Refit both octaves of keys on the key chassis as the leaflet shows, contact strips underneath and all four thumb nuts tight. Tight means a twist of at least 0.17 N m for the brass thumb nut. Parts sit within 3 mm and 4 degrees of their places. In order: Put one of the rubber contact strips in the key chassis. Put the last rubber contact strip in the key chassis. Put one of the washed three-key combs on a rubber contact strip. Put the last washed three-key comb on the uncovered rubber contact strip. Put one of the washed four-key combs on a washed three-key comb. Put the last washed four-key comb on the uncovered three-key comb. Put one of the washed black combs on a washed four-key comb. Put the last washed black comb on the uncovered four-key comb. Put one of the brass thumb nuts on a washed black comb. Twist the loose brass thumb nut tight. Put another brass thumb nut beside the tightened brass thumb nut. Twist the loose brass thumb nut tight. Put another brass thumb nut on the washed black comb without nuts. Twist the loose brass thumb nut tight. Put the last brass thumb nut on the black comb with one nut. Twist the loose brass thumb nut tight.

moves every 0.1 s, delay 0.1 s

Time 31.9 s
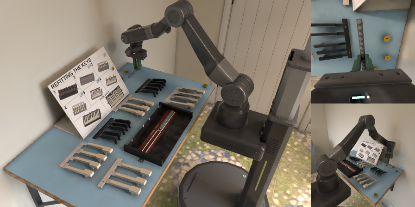C540 R470734613500600500409500542013e521625558

R530499448
R523499443
R517499442
R512499441499501500500
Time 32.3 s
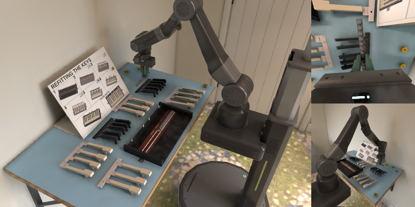C540 R481734591500600500409500542013e529612546

R509500440
R508499439
R508499439
R508499440500501500500
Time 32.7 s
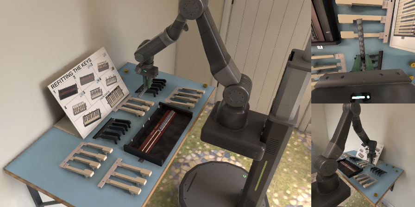C540 R485734565500600500410500543013e533605533

R508499440
R507499440
R507500440
R508499440
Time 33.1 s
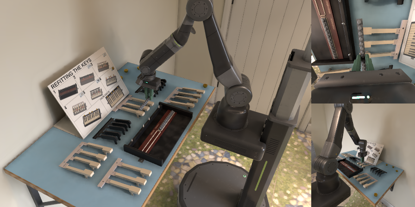C540 R488734540500600501410500544013e537601519

R508499440
R508499440499501500500
R507500440
R507501441
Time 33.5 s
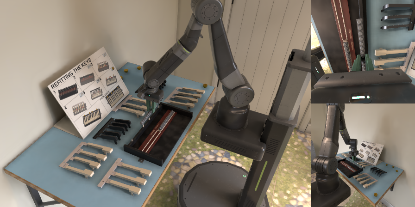C540 R491734514500600501410500544013e541599506

R507503442
R506510450
R505517461
R502520477
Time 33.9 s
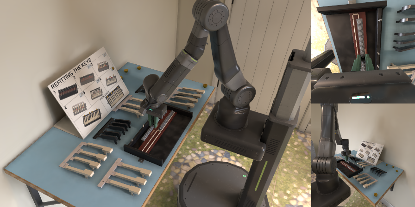C540 R494737491500600500410500544013e543599494

R501518490
R500510498
hold
hold
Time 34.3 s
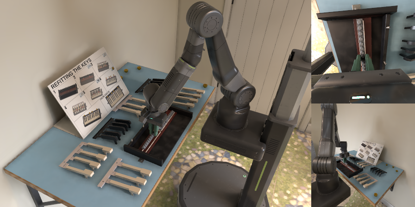C540 R494743487500600500410500544013e538603489

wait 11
R501500501
R501500502
hold
hold
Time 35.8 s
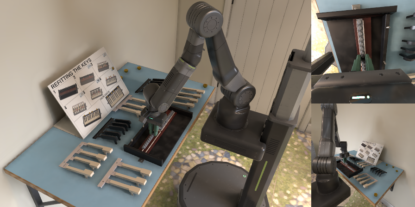C540 R494743487500600500410500544013e538603489

hold
R501505500499501501500
R501509499498501501500
R501511500498501501500
R501511501
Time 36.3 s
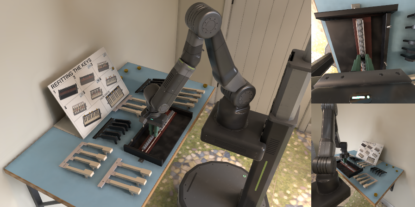C540 R494745487499600498411500545013e536604488

R501508501499500501500
R501505501
R501502502500500500500
R502501502501500499500
